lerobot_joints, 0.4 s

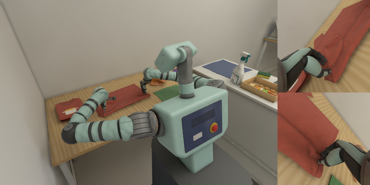R joints 82 38 -53 85 87 -107 91, 618 -81 802, -26 0 -97, 97 0 -26, 0, tips 12 31 105, 18 42 105, 3 42 106. L joints 56 76 -36 116 80 -81 70, 564 275 834, 0 0 -100, -99 12 0, 21, tips 13 -22 104, 18 -56 105, 4 -56 106. Torso joints 131. Base. Camera -327 466 1523, 74 -39 -55, -48 -87 -4
{"right_j1.pos": 81.7, "right_j2.pos": 37.6, "right_j3.pos": -52.8, "right_j4.pos": 84.7, "right_j5.pos": 87.4, "right_j6.pos": -106.5, "right_j7.pos": 91.0, "right_grip.pos": 0, "right_thumb_x.pos": 12.1, "right_thumb_y.pos": 30.7, "right_thumb_z.pos": 105.3, "right_index_x.pos": 18.2, "right_index_y.pos": 42.4, "right_index_z.pos": 105.5, "right_middle_x.pos": 2.5, "right_middle_y.pos": 42.1, "right_middle_z.pos": 105.9, "left_j1.pos": 56.1, "left_j2.pos": 76.1, "left_j3.pos": -36.1, "left_j4.pos": 116.0, "left_j5.pos": 80.2, "left_j6.pos": -80.6, "left_j7.pos": 70.0, "left_grip.pos": 26, "left_thumb_x.pos": 12.7, "left_thumb_y.pos": -22.3, "left_thumb_z.pos": 104.4, "left_index_x.pos": 17.7, "left_index_y.pos": -56.2, "left_index_z.pos": 105.1, "left_middle_x.pos": 3.6, "left_middle_y.pos": -56.2, "left_middle_z.pos": 105.5, "t1.pos": 131.1, "forward.pos": 0.0, "left.pos": 0.0, "turn_left.pos": 0.0}

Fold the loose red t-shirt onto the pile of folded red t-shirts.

{"right_j1.pos": 82.6, "right_j2.pos": 37.9, "right_j3.pos": -52.5, "right_j4.pos": 84.9, "right_j5.pos": 87.8, "right_j6.pos": -107.1, "right_j7.pos": 90.9, "right_grip.pos": 40, "right_thumb_x.pos": 12.8, "right_thumb_y.pos": 17.2, "right_thumb_z.pos": 104.3, "right_index_x.pos": 17.2, "right_index_y.pos": 62.1, "right_index_z.pos": 104.7, "right_middle_x.pos": 3.9, "right_middle_y.pos": 61.6, "right_middle_z.pos": 105.0, "left_j1.pos": 63.9, "left_j2.pos": 70.7, "left_j3.pos": -39.1, "left_j4.pos": 109.4, "left_j5.pos": 80.9, "left_j6.pos": -88.5, "left_j7.pos": 76.3, "left_grip.pos": 34, "left_thumb_x.pos": 12.7, "left_thumb_y.pos": -19.0, "left_thumb_z.pos": 104.3, "left_index_x.pos": 17.7, "left_index_y.pos": -59.3, "left_index_z.pos": 105.1, "left_middle_x.pos": 3.6, "left_middle_y.pos": -59.4, "left_middle_z.pos": 105.5, "t1.pos": 131.1, "forward.pos": 0.1, "left.pos": 0.2, "turn_left.pos": 0.0}
